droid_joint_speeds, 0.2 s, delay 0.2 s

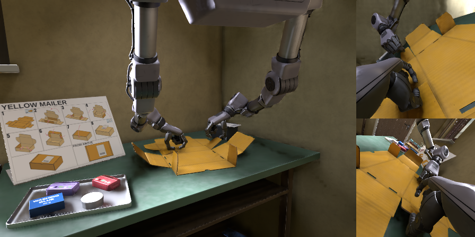R joints 21 11 47 -122 80 69, 471 -160 815, 1 16 -99, 2 99 16, 27, tips 16 18 108, 23 75 110, 5 44 74, -11 40 66, -27 38 59. L joints 25 -2 36 -134 69 70, 476 32 780, 0 -12 -99, 2 99 -12, 6, tips 16 -32 108, 22 -62 110, 5 -44 74, -11 -40 66, -27 -37 59. Torso joints 571. Base. Camera -532 334 1109, 94 -29 -17, -30 -95 -3

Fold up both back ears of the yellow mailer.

[-0.05, -0.17, 0.29, -0.30, 0.01, 0.28, 0.82, 0.000, 0.000, 0.000, 0.000, 0.000, 0.000, 0.000, 0.000, 0.000, 0.000, 0.000, 0.000, 0.000, 0.000, 0.000, -0.01, 0.00, 0.02, 0.00, 0.00, 0.01, 0.79, -0.001, 0.003, -0.006, 0.000, 0.000, 0.000, 0.000, 0.000, 0.000, 0.000, 0.000, 0.000, 0.000, 0.000, 0.000, -0.001, 0.000, 0.000, 0.00]
